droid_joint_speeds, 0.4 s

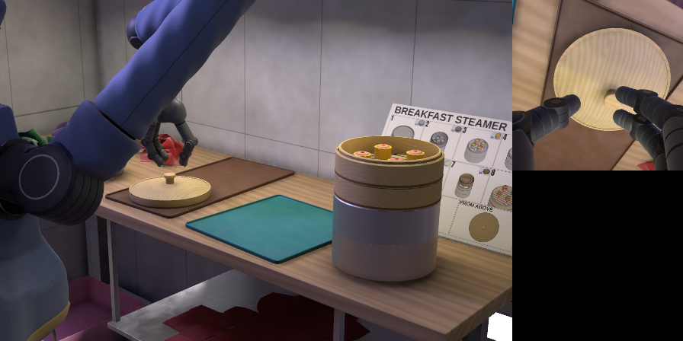R joints -30 147 47 128 -57 23 88, 636 -176 943, 21 0 -98, 3 100 0, 40, tips 0 -32 177, 15 30 178, -15 30 178. Torso joints 435. Base. Camera -1017 -1061 1455, 89 35 -28, 37 -93 0

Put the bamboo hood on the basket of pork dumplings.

[-0.32, -0.01, 0.36, -0.05, -0.26, -0.12, -0.01, 0.74, 0.000, 0.000, 0.000, 0.000, 0.000, 0.000, 0.000, 0.000, 0.000, 0.000, 0.000, 0.000, 0.000]
